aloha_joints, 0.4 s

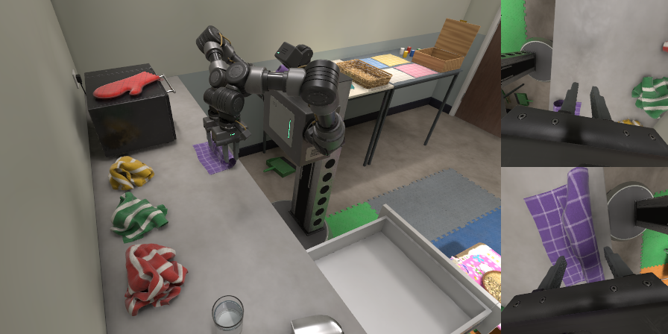R joints 135 9 -114 117 -55 33 -72, 417 -67 987, 0 0 -100, -100 0 0, 70. L joints 153 22 -134 98 -71 54 63, 479 252 1129, 0 0 -100, 100 0 0, 24. Torso joints 607. Camera 766 1016 1739, -33 -70 -63, -90 43 0
[2.672, 0.384, -2.335, 1.717, -1.240, 0.940, 1.093, 0.22, 2.364, 0.163, -1.983, 2.038, -0.966, 0.582, -1.248, 0.64, 0.607]

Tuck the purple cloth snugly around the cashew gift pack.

[2.671, 0.384, -2.334, 1.717, -1.240, 0.940, 1.094, 0.22, 2.324, 0.150, -1.992, 2.068, -0.960, 0.517, -1.222, 0.64, 0.607]
